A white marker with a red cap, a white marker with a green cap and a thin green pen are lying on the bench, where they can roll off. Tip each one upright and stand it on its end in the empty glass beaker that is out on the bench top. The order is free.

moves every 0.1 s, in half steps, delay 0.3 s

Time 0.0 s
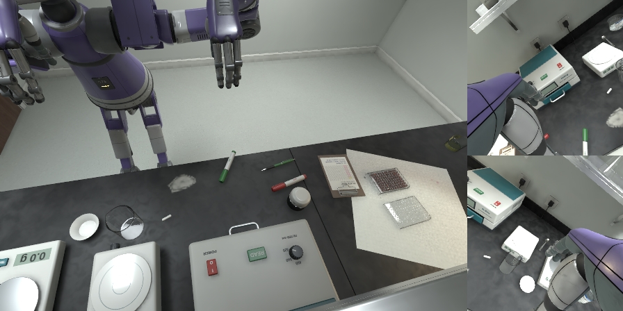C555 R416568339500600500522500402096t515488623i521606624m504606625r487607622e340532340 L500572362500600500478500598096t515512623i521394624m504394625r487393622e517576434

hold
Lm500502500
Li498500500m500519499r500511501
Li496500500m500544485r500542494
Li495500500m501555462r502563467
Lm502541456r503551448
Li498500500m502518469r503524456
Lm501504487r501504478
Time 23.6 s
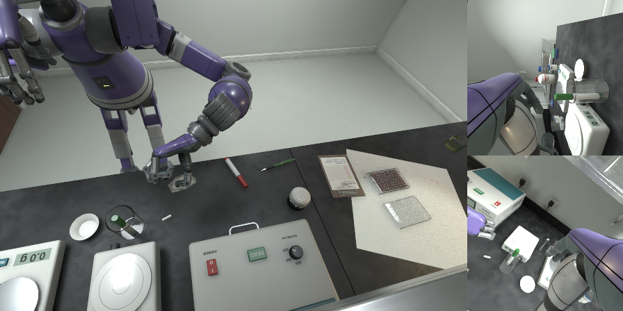C555 R416568339500600500522500402096t515488623i521606624m504606625r487607622e340532340 L474617307492564424599516502020t517478607i517429608m507456574r490460566e512612410

L590542541539480503500
L586550539539480503500
L581560535541480504500
L575568533541480504500
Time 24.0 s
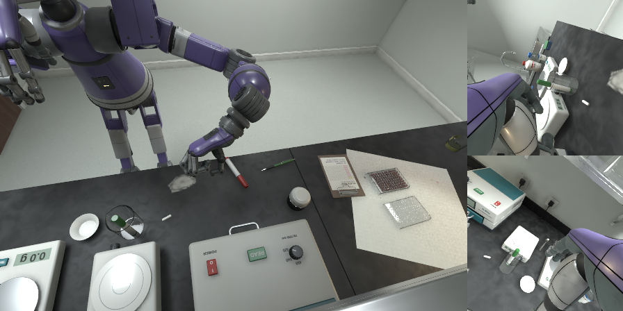C555 R416568339500600500522500402096t515488623i521606624m504606625r487607622e340532340 L495623317498584445596516521020t517478607i517429608m507456574r490460566e515604416

L563572527537482503500
L554576521537484503500e494510470
L540570514531486503500
L528560510525488502500
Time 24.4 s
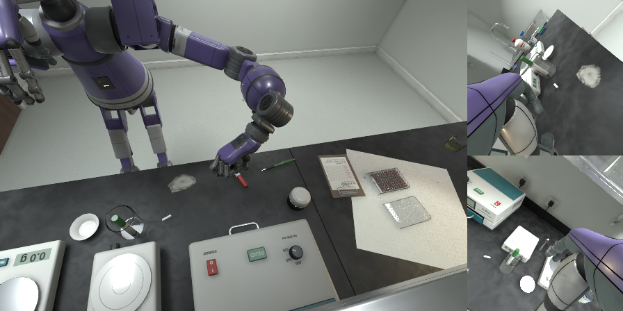C555 R416568339500600500522500402096t515488623i521606624m504606625r487607622e340532340 L514638327501597475591510541020t517478607i517429608m507456574r490460566e515604414

L517548506519490500500
L509534503513494498500
L506520502507496498500
hold
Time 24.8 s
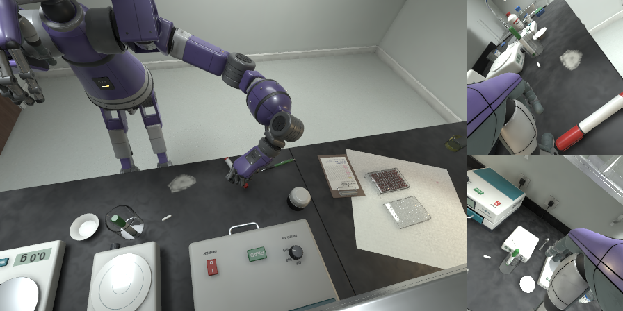C555 R416568339500600500522500402096t515488623i521606624m504606625r487607622e340532340 L522652331500600496586503551020t517478607i517429608m507456574r490460566e514607407

L500500500500500500500
hold
hold
L501512498
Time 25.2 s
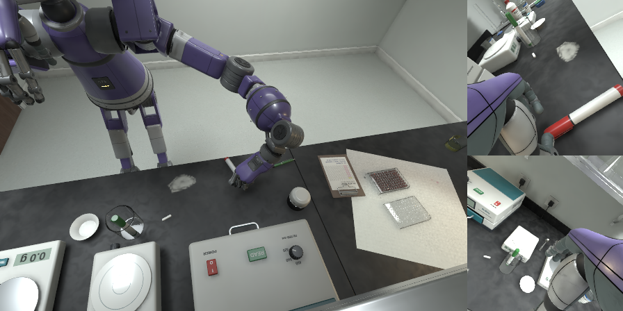C555 R416568339500600500522500402096t515488623i521606624m504606625r487607622e340532340 L523655332500600500585500553020t517478607i517429608m507456574r490460566e513608406

L501528498
L500538500
L500536500
L499526502
L500514500
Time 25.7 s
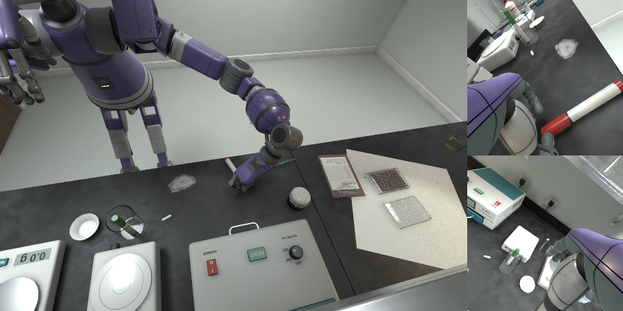C555 R416568339500600500522500402096t515488623i521606624m504606625r487607622e340532340 L523660332500600500585500553020t517478607i517429608m507456574r490460566e512609406

L500506500
hold
hold
hold
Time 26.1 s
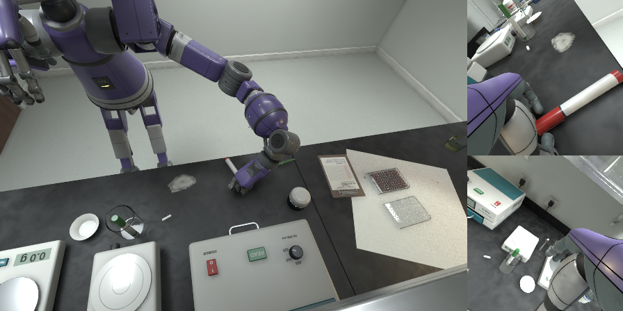C555 R416568339500600500522500402096t515488623i521606624m504606625r487607622e340532340 L523664332500600500585500553020t517478607i517429608m507456574r490460566e512611405

Lt501496500i501505500
Lt501495500
Li501505500
Li500505500
Lt500499500i500505500
Lt500498500i500505500
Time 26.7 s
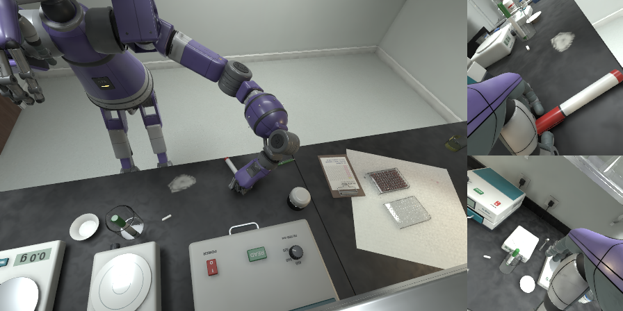C555 R416568339500600500522500402096t515488623i521606624m504606625r487607622e340532340 L523664332500600500585500553014t517474607i518433608m507456574r490460566e512611405

Lt500497500i501505500
Lt500496500i501505500
Lt500498500i500501500
Lt500498498i500503498
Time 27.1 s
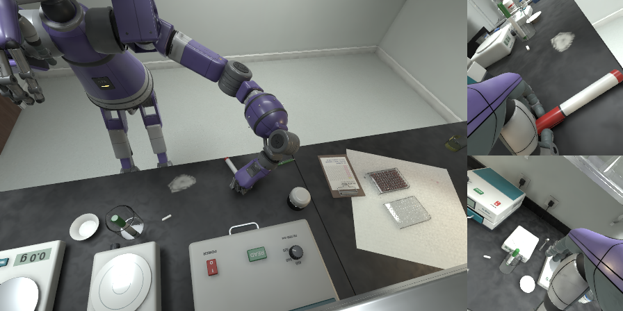C555 R416568339500600500522500402096t515488623i521606624m504606625r487607622e340532340 L523664332500600500585500553009t518471607i518439608m507456574r490460566e512611405

Lt501495497i501505497m500500497r500500497
Lt501493496i502508496
L500498500m500500497r500500497
L500492500t500492496i501509496m500500497r500500497
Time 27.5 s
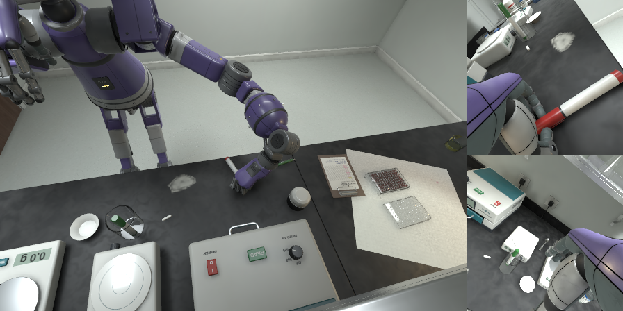C555 R416568339500600500522500402096t515488623i521606624m504606625r487607622e340532340 L523664332500600500585500553007t517470607i518440608m507456574r490460566e512611405

L500486500m500500497
L500480500m500500497r500500497
L500476500
L500470500i501505498m500500497r500499497
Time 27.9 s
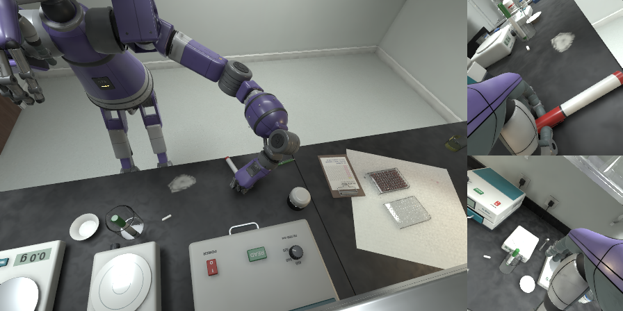C555 R416568339500600500522500402096t515488623i521606624m504606625r487607622e340532340 L523663332500600500585500553005t518468607i518441608m507456569r490460561e512610406

L500466500
L500468500
L500478500m500499497r500499498
L500490500
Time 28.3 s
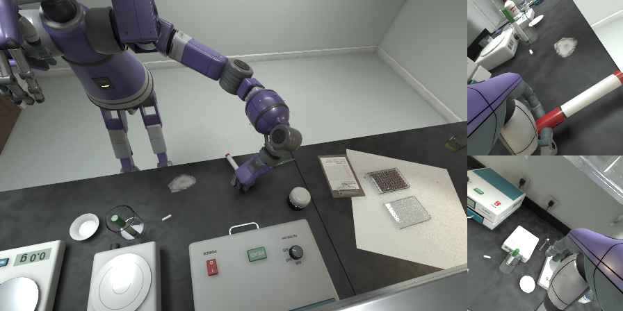C555 R416568339500600500522500402096t515488623i521606624m504606625r487607622e340532340 L523657332500600500585500553003t518468607i519443606m507456566r490459558e513608406

hold
hold
L493480495498508499500
L482458491494516500500
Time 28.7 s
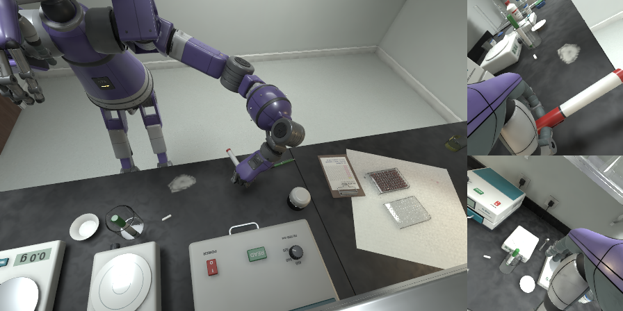C555 R416568339500600500522500402096t515488623i521606624m504606625r487607622e340532340 L523653332500600500585500553003t518468607i519443606m507455563r490458556e513607406

L469438487492522499500
L455424482488526498500i501505499r500499500
L440416477484528496500e502480488
L429414473480528497500e501482485
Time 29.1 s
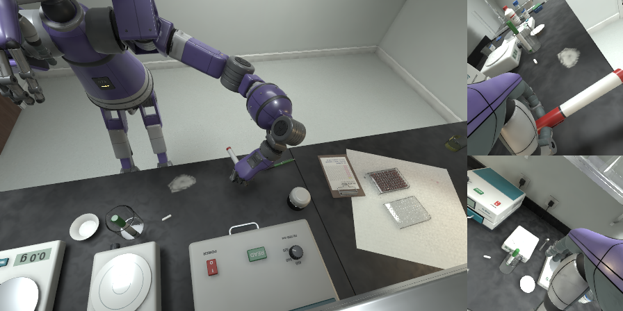C555 R416568339500600500522500402096t515488623i521606624m504606625r487607622e340532340 L520648330500600497589501546003t518468607i519443606m507455563r490458556e514606405

L420414469477528498500e498488482
L416420468475526499500
L411422464471524498500
L411430464469520497500t501493495
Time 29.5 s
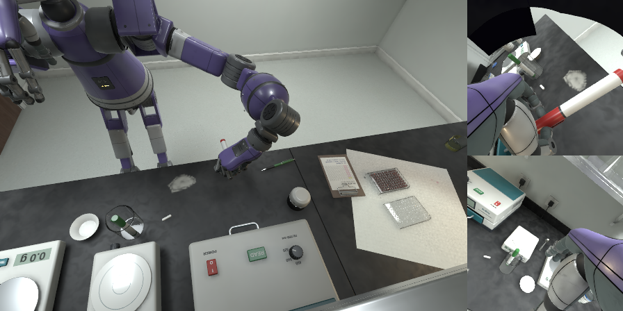C555 R416568339500600500522500402096t515488623i521606624m504606625r487607622e340532340 L507630325502599485596503527003t518467607i519443607m507455563r490457556e514602402

L409436463467518499500
L409440463464518500500
L411446464461516501500
L413452465459514502500
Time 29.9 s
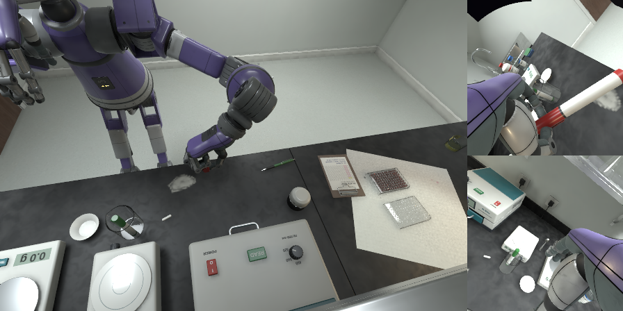C555 R416568339500600500522500402096t515488623i521606624m504606625r487607622e340532340 L488614316500593464599504510003t518467607i519443607m507455563r490457556e512602396

L412456466455514501500
L416464468453512502500e486522486
L420472469450510503500
L425480471448510503500
